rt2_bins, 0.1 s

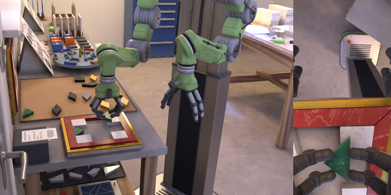R 451 -65 55, 0 -1 -100, -85 53 0, 19, tips 18 -19 130, 18 17 130, -18 16 130, -18 -18 131. L 330 205 137, 0 0 -100, 0 -100 0, 126, tips 18 74 147, 18 -74 147, -18 -74 147, -18 74 147. Base. Camera 1304 841 682, -71 -59 -40, -65 76 5

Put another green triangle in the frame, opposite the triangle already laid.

0 126 141 127 128 128 128 246 128 128 128 128 128 128 128 128 128 128 128 128 128 128 128 128 128 128 0 128 128 128 128 128 128 128 128 128 128 128 128 128 128 128
